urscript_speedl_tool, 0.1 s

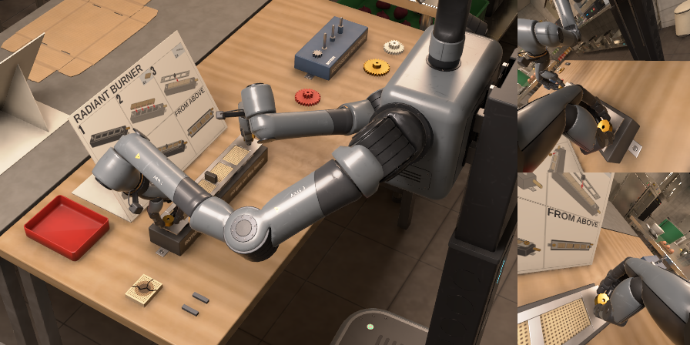R -27 1371 1594, 0 100 0, -9 0 100, 17, tips 16 28 123, 25 60 125, 6 63 124, -14 42 56. L -204 1373 1299, 1 100 0, -84 1 -54, 17, tips 16 -28 123, 25 -61 124, 6 -63 125, -14 -42 56. Camera 2277, 0 69 73, 100 0 0

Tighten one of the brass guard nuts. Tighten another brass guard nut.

speedl(in_tool([-0.002, -0.006, 0.000, -0.02, -0.01, -0.55]), a=5) # right
rq_move(248) # right
set_thumb([-0.019, -0.098, 0.030]) # right
set_index([0.004, 0.037, 0.014]) # right
set_middle([0.000, 0.041, 0.019]) # right
set_ring([0.000, 0.000, 0.000]) # right
speedl(in_tool([-0.004, -0.002, 0.000, -0.01, -0.04, -0.52]), a=5) # left
rq_move(248) # left
set_thumb([0.000, 0.074, 0.024]) # left
set_index([0.005, -0.035, 0.014]) # left
set_middle([0.000, -0.043, 0.021]) # left
set_ring([0.000, 0.000, 0.000]) # left
